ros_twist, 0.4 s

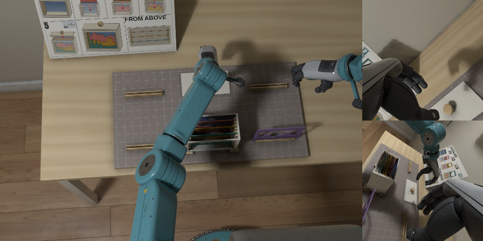R 521 -209 268, 0 0 -100, 48 88 0, 40, tips 15 20 125, 21 75 126, 4 75 126. L 651 36 136, 0 0 -100, -100 4 0, 45, tips 15 -17 124, 21 -77 126, 4 -77 125. Base. Camera 93 176 1429, 30 -3 -95, -10 -99 0

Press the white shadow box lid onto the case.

right_twist: {linear: {x: 0.000, y: 0.000, z: -0.085}, angular: {x: 0.00, y: 0.00, z: 0.00}}
right_gripper: {position: 0.040}
right_thumb: {thumb_x: 0.000, thumb_y: 0.000, thumb_z: 0.000}
right_index: {index_x: 0.000, index_y: 0.000, index_z: 0.000}
right_middle: {middle_x: 0.000, middle_y: 0.000, middle_z: 0.000}
left_twist: {linear: {x: 0.000, y: 0.000, z: -0.086}, angular: {x: 0.00, y: 0.02, z: 0.00}}
left_gripper: {position: 0.045}
left_thumb: {thumb_x: 0.000, thumb_y: 0.000, thumb_z: 0.000}
left_index: {index_x: 0.000, index_y: 0.000, index_z: 0.000}
left_middle: {middle_x: 0.000, middle_y: 0.000, middle_z: 0.000}
cmd_vel: {linear: {x: 0.000, y: 0.000}, angular: {z: 0.000}}
